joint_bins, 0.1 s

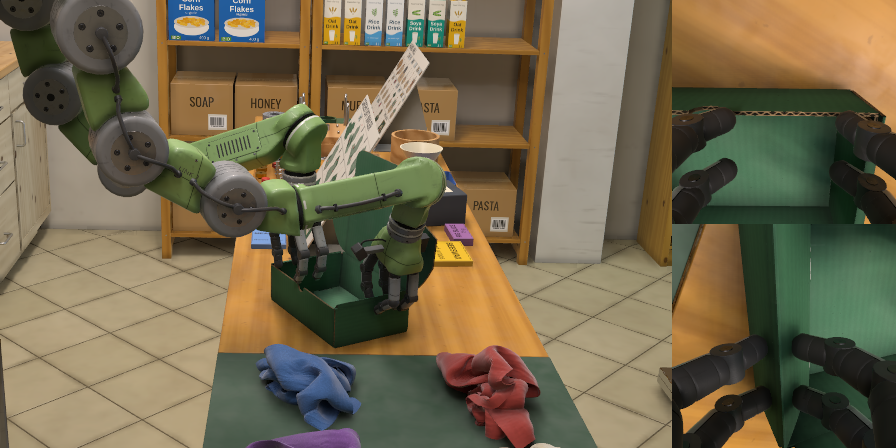R joints 8 13 33 52 156 125 39, 563 -183 909, -1 35 -94, -4 94 35, 13, tips 18 -17 144, 18 12 144, -18 12 144, -18 -15 144. L joints -30 13 18 79 124 143 66, 475 -27 927, 0 0 -100, -4 100 0, 61, tips 18 39 147, 18 -38 147, -18 -39 146, -18 39 147. Torso joints 810. Base. Camera -272 -1541 1592, 45 83 -33, 88 -47 3

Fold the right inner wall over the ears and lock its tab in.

125 129 126 128 125 123 132 46 128 128 128 128 129 128 128 129 128 128 127 129 128 128 128 128 128 128 128 127 128 128 128 128 127 128 128 128 128 128 128 128 128 128 128 128
